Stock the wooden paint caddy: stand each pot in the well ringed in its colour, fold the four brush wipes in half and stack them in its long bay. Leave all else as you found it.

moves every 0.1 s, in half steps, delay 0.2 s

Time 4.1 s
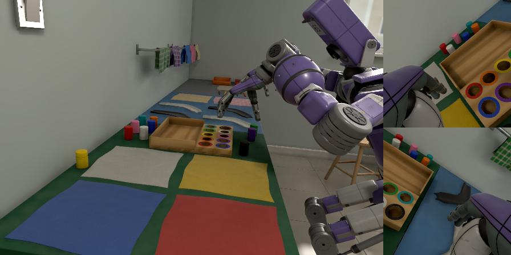C517 R576554563500600500404500528096t515488623i521606624m504606625r487607622e639530617 L544558469500600500596500473096t515512623i521394624m504394625r488393622e590545399

hold
R499504494500498500500t500506501i500494501m500494500r500494500
R500512486500496500500t500511501i500489501m500488500r500488500
R499522476500494500500t500511501i500488501m500488500r500488500
R497526470500494500500t500512500i500488500m500488500r500488500
R498532464500492500500t500512500i500489500m500488500r500488500
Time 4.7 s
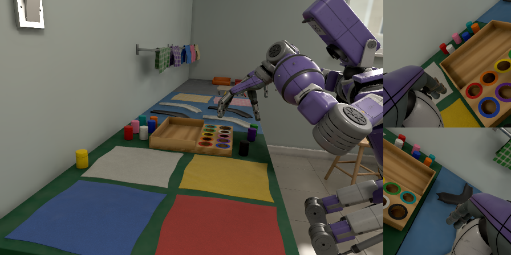C517 R576556562500600500403500526086t515496624i521596626m504597625r488598622e638530617 L544558469500600500596500473096t515512623i521394624m504394625r488393622e590545399

R496534461500492500500t500501500i500501500m500499500r500495500
R497536459500490500500t500513500i500494500m500496500r500495500
R497538457500490500500t500503500i500497500m500497500
R497536459500490500500t500503500i500497500m500495500r500497500
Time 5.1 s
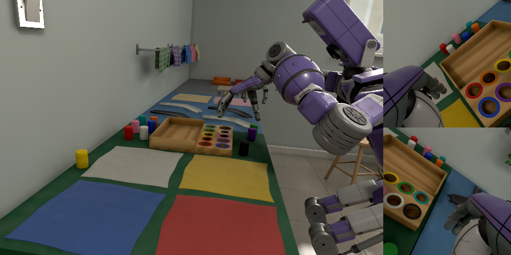C517 R575562554500600500402500521068t515506625i521588626m504588625r488586622e633533615 L544558469500600500596500473096t515512623i521394624m504394625r488393622e590545399

R498534462500492500500t500504500i500497500
R498530464500492500500t501520497i500489499m500495499
R498528468500492500500t500499500i500499500m500499500
R497524471498494500500t500493500e483508488
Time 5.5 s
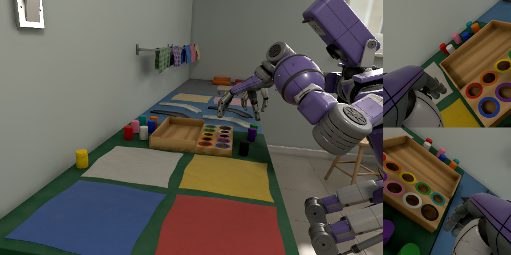C517 R575569546500600500401500514054t515514625i521582626m504583625r488583622e628536612 L544558469500600500596500473096t515512623i521394624m504394625r488393622e590545399

R499522476500494502500i500505500e487506490
R499520478t500496500e487506490
R498518482500496500500
R497512488
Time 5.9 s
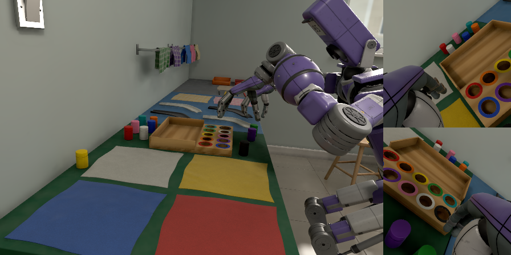C517 R574574540500600500400500509055t515512624i521582626m504582625r488583622e624538609 L544558469500600500596500473096t515512623i521394624m504394625r488393622e589546399

hold
hold
R502500500
R502508500
R502516500
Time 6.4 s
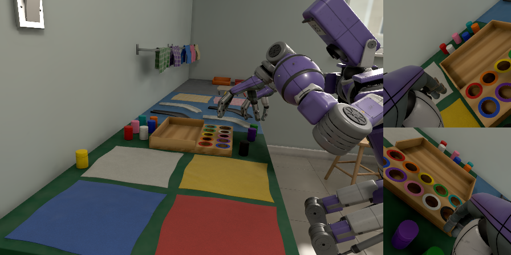C517 R574576538500600500400500508056t515511624i521582625m504582625r488583622e622540608 L544558469500600500596500473096t515512623i521394624m504394625r488393622e590545399

R502524500
R504530500
R504530500
R502528500
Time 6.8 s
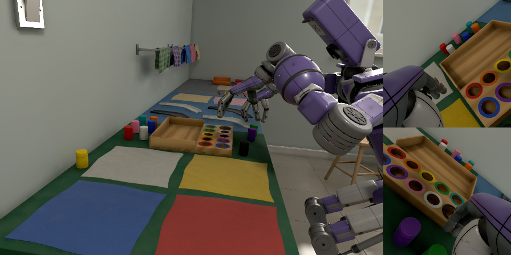C517 R574579538500600500400500508056t515511624i521582625m504582625r488583622e623541608 L544558469500600500596500473096t515512623i521394624m504394625r488393622e590545399

R502526500
R500522500
R500518500
R500514500
